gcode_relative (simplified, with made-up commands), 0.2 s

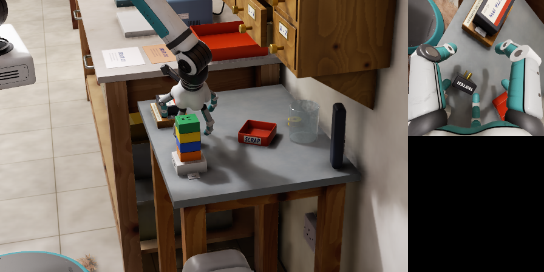R 544 -225 73, 11 49 -87, 87 -47 -15, 118, tips 0 -67 147, 63 -20 147, 40 55 147, -39 54 147, -63 -21 147. Base. Camera -78 -1810 872, 35 82 -45, 92 -40 -3

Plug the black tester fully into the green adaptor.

G91 G1 X1.0 Y2.4 Z-11.7 A0.0 B0.0 C0.0 S108.8
M100 (thumb) 0.0 4.0 0.0
M100 (index) -3.0 1.0 0.0
M100 (middle) -1.8 -4.1 0.0
M100 (ring) 2.0 -3.0 0.0
M100 (little) 3.0 1.0 0.0
